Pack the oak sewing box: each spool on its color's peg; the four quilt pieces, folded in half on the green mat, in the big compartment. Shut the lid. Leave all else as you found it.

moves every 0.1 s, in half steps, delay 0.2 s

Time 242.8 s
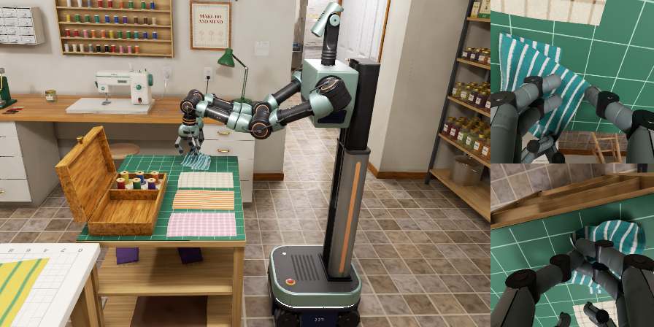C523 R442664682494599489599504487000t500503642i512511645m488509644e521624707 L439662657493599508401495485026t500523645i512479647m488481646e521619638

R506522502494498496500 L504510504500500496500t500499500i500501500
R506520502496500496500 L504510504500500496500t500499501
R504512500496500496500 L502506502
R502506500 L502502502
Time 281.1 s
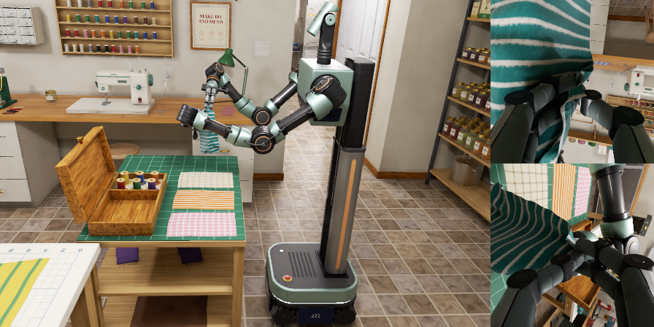C523 R461612670494552415516416448000t500503642i512511645m488508644e524635722 L452631672513542590401509510000t500506646i512496647m488497648e521630622

hold
Lt500494496i500501499m500501499
Lt500496496i500498499m500496500
Lt500495496
Lt500494495i500500498m500498499
Li500503498
Lm500502498
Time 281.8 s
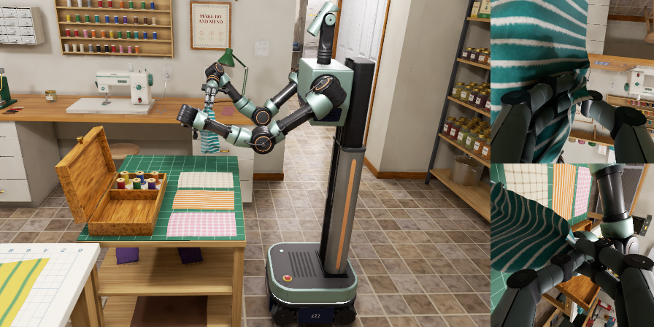C523 R461611670494552415516416448000t500503642i512511645m488508644e524635722 L452631672513542590401509510000t500505644i512493647m488494648e521630622

Li500505497m500503498
hold
Lm500504497
Li500506497
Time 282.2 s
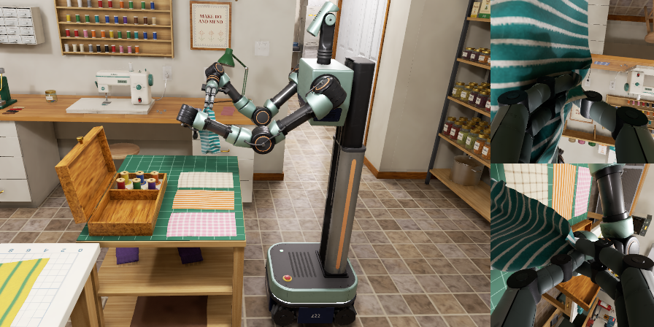C523 R461611670494552415516416448000t500503642i512511645m488508644e524635722 L452631672513542590401509510000t500504643i512493646m488493647e521630622

hold
Lm500505497
hold
hold
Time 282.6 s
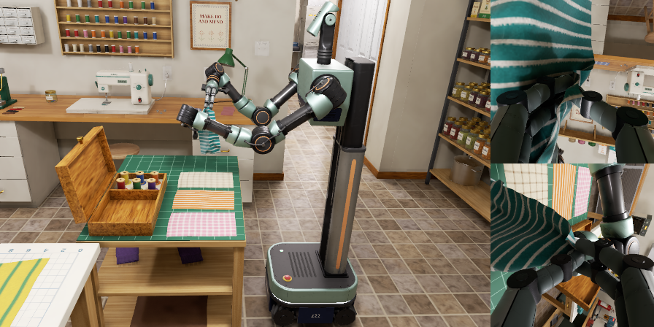C523 R461611670494552415516416448000t500503642i512511645m488508644e524635722 L452631672513542590401509510000t500504642i512493645m488493646e521630622

Lm500506497
L502498500
R502498500502500502500 L500498498
R500498500502498506500 L498496496498498500500
R498498502502494510500 L498496494498498502500
R496498504504492512500 L496496492498498504500
